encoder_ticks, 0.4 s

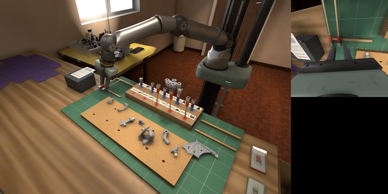R joints 33 65 10 37 -21 68 -20, 688 -409 60, 9 -25 -96, 5 97 -25, 23. Torso joints 448. Base. Camera 1122 138 491, -66 -44 -61, -56 83 0
2418,2784,2167,2467,1805,2822,1815,23,448,0,0,2048

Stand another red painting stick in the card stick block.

2419,2791,2168,2462,1806,2822,1812,23,448,0,0,2048
